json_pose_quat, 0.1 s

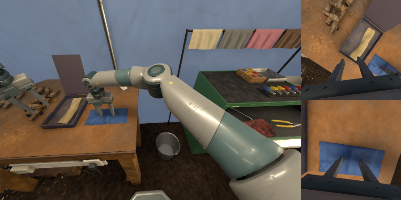R 593 256 64, 0 0 -100, 1 -100 0, 65. L 530 539 211, 14 0 -99, 70 -71 10, 50. Base. Head -3 42. Camera 139 0 592, 74 -4 -67, -5 -100 0
{"right": {"position": [0.593, 0.256, 0.064], "rotation": [0.001, -1.000, -0.007, -0.002], "gripper": 0.065}, "left": {"position": [0.530, 0.539, 0.211], "rotation": [0.026, 0.921, 0.382, 0.067], "gripper": 0.050}, "base": [0.000, 0.000, 0.000], "head": [-0.053, 0.734]}

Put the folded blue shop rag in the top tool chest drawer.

{"right": {"position": [0.593, 0.257, 0.062]}}
